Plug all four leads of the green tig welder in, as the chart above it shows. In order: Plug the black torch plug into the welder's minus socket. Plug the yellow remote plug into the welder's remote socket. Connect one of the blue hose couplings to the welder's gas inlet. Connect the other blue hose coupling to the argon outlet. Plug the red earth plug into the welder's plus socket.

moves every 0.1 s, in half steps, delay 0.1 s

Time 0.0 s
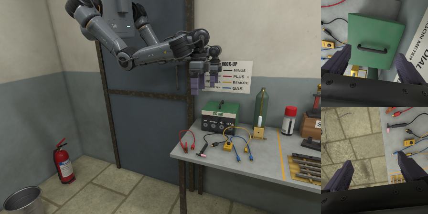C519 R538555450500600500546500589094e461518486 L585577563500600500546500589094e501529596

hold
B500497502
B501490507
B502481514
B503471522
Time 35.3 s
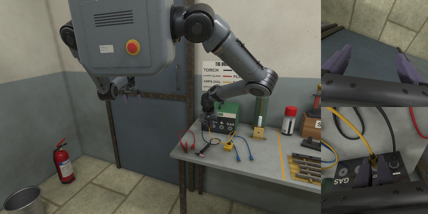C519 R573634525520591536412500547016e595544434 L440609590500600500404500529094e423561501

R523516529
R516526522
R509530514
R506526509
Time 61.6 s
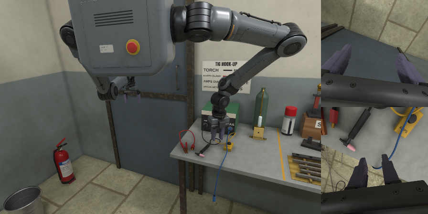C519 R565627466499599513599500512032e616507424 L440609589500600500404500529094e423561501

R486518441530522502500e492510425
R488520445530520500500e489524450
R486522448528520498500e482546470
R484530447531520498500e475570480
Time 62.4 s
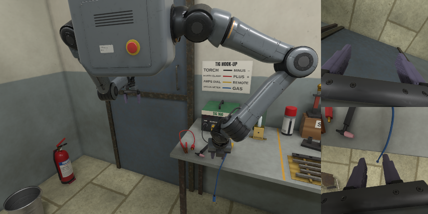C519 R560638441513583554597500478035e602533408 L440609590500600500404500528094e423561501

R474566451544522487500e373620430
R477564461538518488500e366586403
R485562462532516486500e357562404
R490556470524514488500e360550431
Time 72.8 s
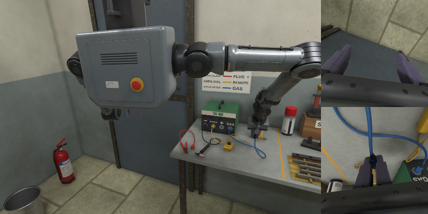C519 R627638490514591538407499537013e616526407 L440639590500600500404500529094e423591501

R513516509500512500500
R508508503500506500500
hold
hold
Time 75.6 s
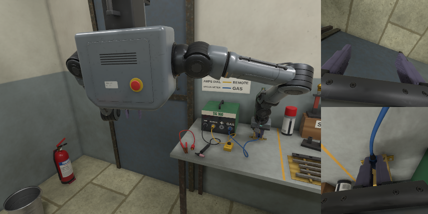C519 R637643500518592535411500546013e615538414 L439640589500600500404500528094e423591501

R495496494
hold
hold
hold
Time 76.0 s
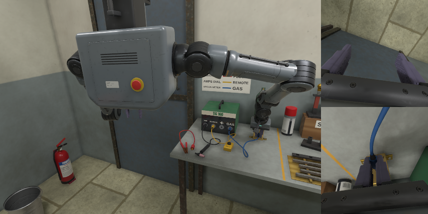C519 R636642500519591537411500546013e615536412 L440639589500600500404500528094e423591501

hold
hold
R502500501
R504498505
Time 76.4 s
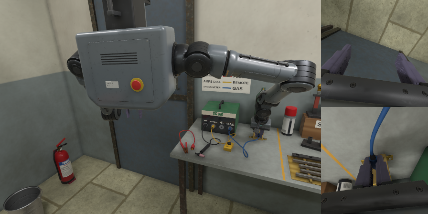C519 R637642499519591537411500546013e615536412 L440639589500600500404500528094e423591501

R504498508
R506500509
R505500511
R507496515
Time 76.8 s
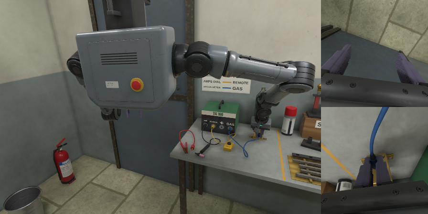C519 R637642500519591536411500546013e615537413 L440639589500600500404500529094e423591501

hold
R507494515
hold
hold
R501496508
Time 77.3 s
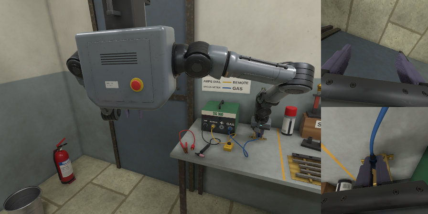C519 R637642500518592535411500546013e615537414 L440640589500600500404500529094e423591501

R498496503
R497496500
R499498502
R500500503
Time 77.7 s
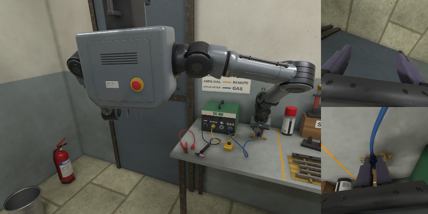C519 R637641501519591537411500546013e615536413 L440639590500600500404500528094e423591501

R503498507
R505498511
R508498513501500498500
hold
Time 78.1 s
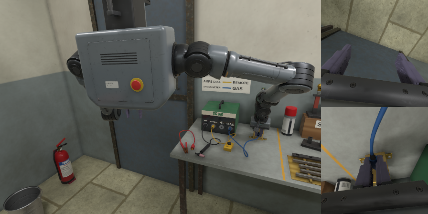C519 R637641501519591536411500546013e615537414 L440639589500600500404500529094e423591501

R507496510
hold
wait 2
R508496513504500498500
R512494521505500496500e501500508
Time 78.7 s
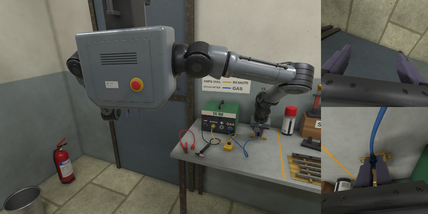C519 R637641502519591536411500546013e615538414 L440639589500600500404500529094e423591501

R516492529505500496500
R518488533508500496500
R522486538
R524484545511502495500
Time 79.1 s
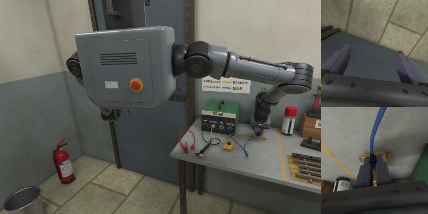C519 R638641503519591537411500545013e615538415 L439640588500600500404500529094e423591501

R526480546512502494500
R524480545
hold
hold
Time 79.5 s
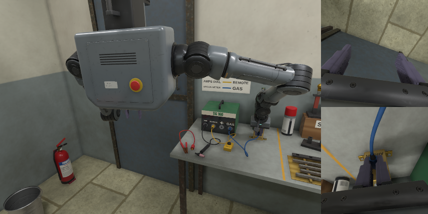C519 R638642504519591537411500546013e615539416 L439640588500600500404500529094e423591501

R518484533508502496500
R512490521507502497500
R504494508503502500500
R500498497499500502500
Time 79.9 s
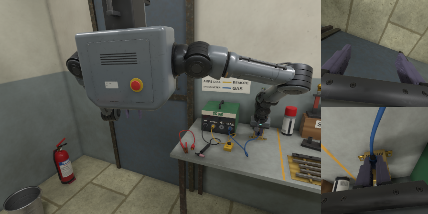C519 R638642504519591537411500546013e615538415 L439639589500600500404500528094e423591501

R498500496
R497500498500500500500
hold
hold
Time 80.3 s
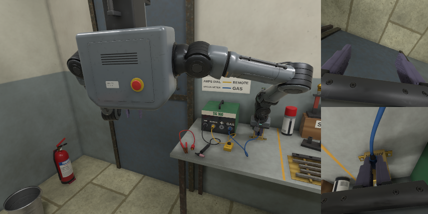C519 R638641504519591537411500546013e615538415 L440639590500600500404500528094e423591501

R500500497
R500500497
hold
hold
R500500500500500500500
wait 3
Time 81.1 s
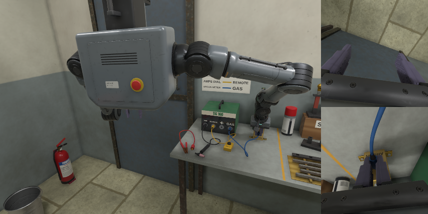C519 R638641504519591537411500546013e615538415 L440639590500600500404500529094e423591501

R501500498500500500516
hold
hold
hold
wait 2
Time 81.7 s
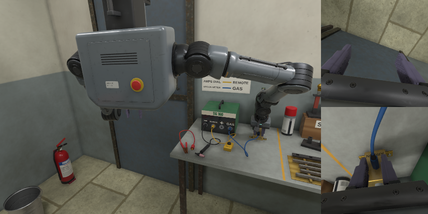C519 R638642503519591537411500546029e615538415 L440639589500600500404500529094e423591501

R498498499
R495488494
R486476485500496500500
R472462474500486500500
R455454467500474500500
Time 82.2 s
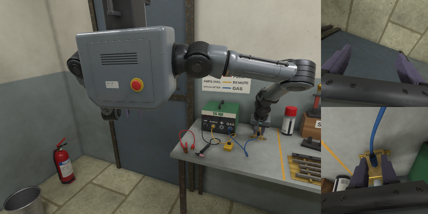C519 R635636500517591538409500542029e616532411 L440639590500600500404500529094e423591501

R433456463499456502500
R415466468499440502500
R407476475500430500500
R407484482500426500503
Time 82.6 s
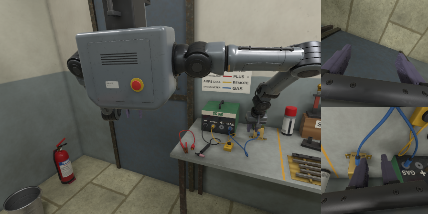C519 R618628493501591541400500501029e616519405 L440639589500600500404500529094e423591501

R407490489499422502500
R409492496499422502500
R411494500502422501500
R412496503502420501505
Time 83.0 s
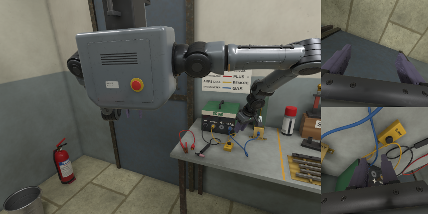C519 R598627492478591534416500445029e616521406 L440639590500600500404500529094e423591501

R412500505500420500500
R413502508500418500500
R414504509500418500500
R414506509498418499500
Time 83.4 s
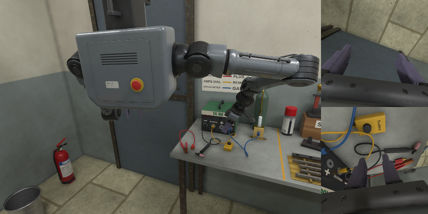C519 R578627493462591515464500407034e615535415 L440639589500600500404500529094e423591501

R414508509498418499500e484572590
R414510509499416502500e484548604
R417512509500414500500e480526616
R421514507500414500500e474510624
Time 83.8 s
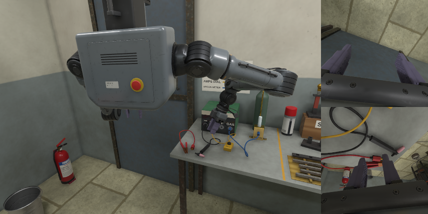C519 R560629495460591489526500404034e612547437 L440639589500600500404500528094e423591501

R422518505500416500500e468494630
R428520504500418500500e459482631
R442518502500426500500e454474618
R457516501500440500500e455472596
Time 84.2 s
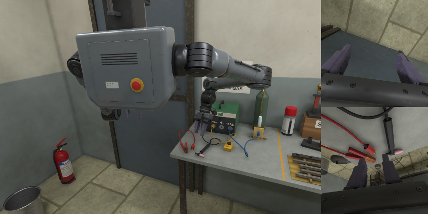C519 R545633496472591470573500432034e606545458 L440639590500600500404500528094e423591501

R476514500500460500500e466474567
R488510499500476500500e479480539
R496504499500490500500e491492516
Re497494508
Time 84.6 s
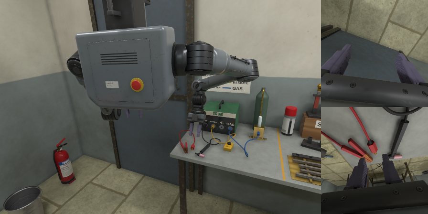C519 R541635496481591464589500455034e598539474 L440639590500600500404500529094e423591501

hold
hold
R500504497500498500500
R497510493500494500500e494498508
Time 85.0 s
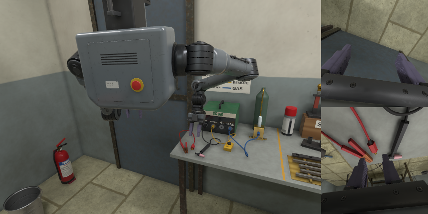C519 R541635496482591463589500455034e598539475 L440639590500600500404500529094e423591501

R494522491500490500500e488494516
R493530490500486500497e484494523
R494542488500486500500e481508519
R495550486500486500500
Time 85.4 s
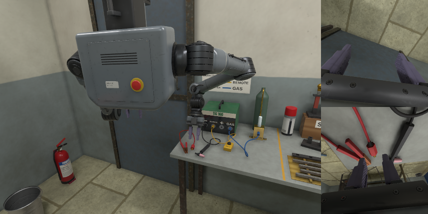C519 R539642494485591462593500464034e595539479 L440639590500600500404500528094e423591501

R497548488
R496540495503496500500
R498528499
R500516500500500500500
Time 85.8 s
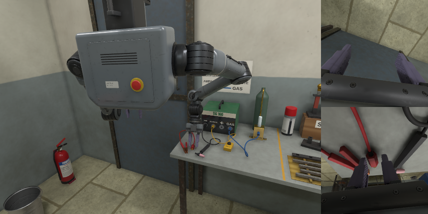C519 R539651492487591462595500468031e592544480 L440639589500600500404500529094e423591501

R500508500
R500502500500500500469
hold
R496498502
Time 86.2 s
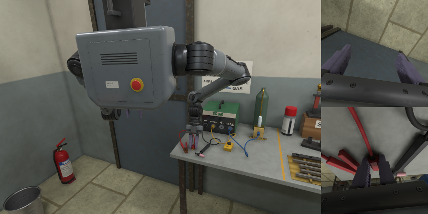C519 R538652492487591461595500468021e591544480 L440639589500600500404500529094e423591501

hold
hold
R500500500
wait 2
R500490500
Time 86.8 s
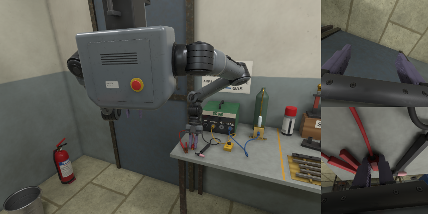C519 R538652492487591461595500468020e591544480 L440639589500600500404500529094e423591501

R502474501500504500500
R509452504500514500500
R518436506500528500500
R529434508500548500500
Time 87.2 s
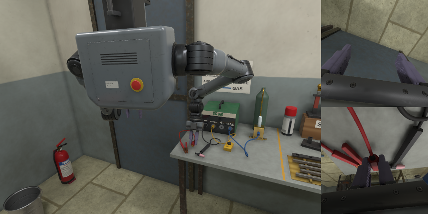C519 R540642493483592464591500458020e597539476 L440639590500600500404500528094e423591501

R535440510499564502500
R537454510499574502500
R537466510500576500500e549478415
R535476506498576499500
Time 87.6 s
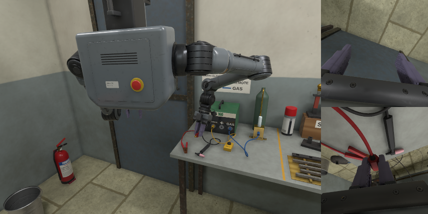C519 R548632495466591477557500418020e609534458 L440639589500600500404500529094e423591501

R535480506500576500500
R534486505500576500500
R532490503500576500500
R530494507500578500500
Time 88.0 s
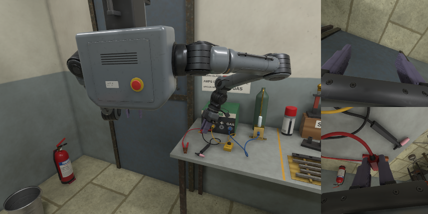C519 R554629496460591496510500400020e614532444 L440639589500600500404500529094e423591501

R531496508500578500500
R530496507500576500500
R529498508500576500500
R529500511500576500500
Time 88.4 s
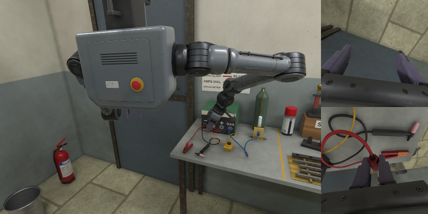C519 R562628498466591521446499416020e617530425 L440639589500600500404500529094e423591501

R529500514500576500500
R528502516500576500500
R530504517500578500500
R530504520500576500500e499500512
